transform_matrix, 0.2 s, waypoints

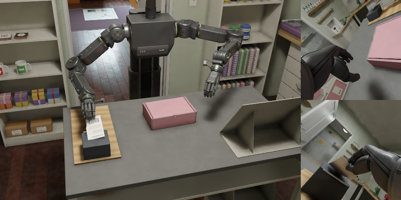R 608 -406 135, 85 1 -53, 53 1 85, 0, tips 13 36 104, 18 45 105, 4 43 105, -10 39 101, -23 42 92. L 547 192 163, 13 -12 -98, -76 62 -18, 44, tips 13 -11 104, 18 -67 105, 4 -67 105, -11 -68 102, -23 -70 92. Base. Camera 1842 -432 975, -83 20 -52, 23 97 1
right matrix: -0.011 0.530 0.848 0.608 1.000 0.006 0.009 -0.406 -0.001 0.848 -0.531 0.135; gripper: 0.000; thumb: 0.013 0.036 0.104; index: 0.018 0.045 0.105; middle: 0.004 0.043 0.105; ring: -0.010 0.039 0.101; little: -0.023 0.042 0.092
left matrix: -0.635 -0.761 0.133 0.547 -0.772 0.625 -0.117 0.192 0.006 -0.177 -0.984 0.163; gripper: 0.044; thumb: 0.013 -0.011 0.104; index: 0.018 -0.067 0.105; middle: 0.004 -0.067 0.105; ring: -0.011 -0.068 0.102; little: -0.023 -0.070 0.092
base: 0.000 0.000 0.000

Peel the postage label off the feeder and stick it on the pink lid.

right matrix: -0.012 0.531 0.847 0.609 1.000 0.007 0.010 -0.396 -0.001 0.847 -0.531 0.175; thumb: 0.014 0.047 0.099; index: 0.017 0.038 0.102; middle: 0.003 0.039 0.103
left matrix: -0.649 -0.750 0.128 0.546 -0.761 0.639 -0.114 0.190 0.003 -0.171 -0.985 0.163; thumb: 0.013 -0.010 0.104; ring: -0.011 -0.067 0.102; little: -0.023 -0.069 0.092
